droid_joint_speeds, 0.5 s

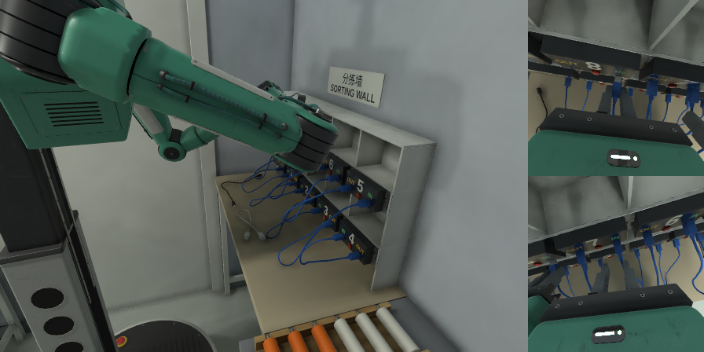R joints 64 10 -83 96 33 -95 90, 602 47 293, 52 -9 -85, -16 -99 0, 26. L joints 21 13 -21 108 9 -90 20, 637 183 265, 55 -3 -83, -6 -100 0, 15. Torso joints 862. Base. Camera 190 -742 605, 32 85 -42, 94 -35 1

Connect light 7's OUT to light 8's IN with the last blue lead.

[0.00, 0.00, 0.00, -0.01, 0.00, 0.01, -0.01, 0.77, 0.05, -0.02, 0.00, -0.08, 0.01, 0.03, -0.01, 1.00, 0.000, -0.001, 0.000, 0.001]
